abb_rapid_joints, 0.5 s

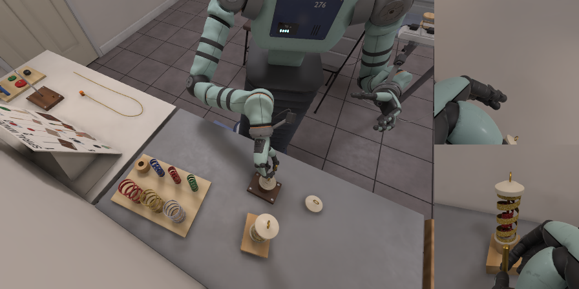R joints 40 26 -37 107 37 -87 122, 540 -35 148, 28 59 -76, 90 -44 -1, 0, tips 14 30 91, 16 45 92, 6 37 58. L joints 1 24 -4 141 46 -38 100, 413 152 310, 39 -91 14, -92 -39 -1, 81, tips 13 10 103, 18 -89 104, 3 -89 105. Torso joints 269. Camera 784 -149 681, -51 -11 -85, -16 99 -3
T_ROB_R: MoveAbsJ [40.4,25.9,-36.7,107.4,37.4,-87.2,121.5], vmax, fine, tool0;
T_ROB_R: g_MoveTo 0.0;
T_ROB_R: Set_thumb [14.3,30.1,90.6];
T_ROB_R: Set_index [15.6,45.2,92.1];
T_ROB_R: Set_middle [5.7,37.0,58.2];
T_ROB_L: MoveAbsJ [0.7,23.9,-3.7,140.7,45.6,-38.5,100.5], vmax, fine, tool0;
T_ROB_L: g_MoveTo 80.6;
T_ROB_L: Set_thumb [12.7,10.3,103.3];
T_ROB_L: Set_index [17.8,-89.0,104.3];
T_ROB_L: Set_middle [3.4,-89.5,105.3];
Set_torso [269.2];

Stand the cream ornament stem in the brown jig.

T_ROB_R: MoveAbsJ [39.8,26.1,-37.6,106.7,36.0,-85.4,121.4], vmax, fine, tool0;
T_ROB_R: g_MoveTo 0.5;
T_ROB_R: Set_thumb [14.6,32.3,89.7];
T_ROB_R: Set_index [15.6,43.1,91.0];
T_ROB_R: Set_middle [5.7,37.0,58.0];
T_ROB_L: MoveAbsJ [0.7,23.9,-3.6,140.7,45.7,-38.5,100.5], vmax, fine, tool0;
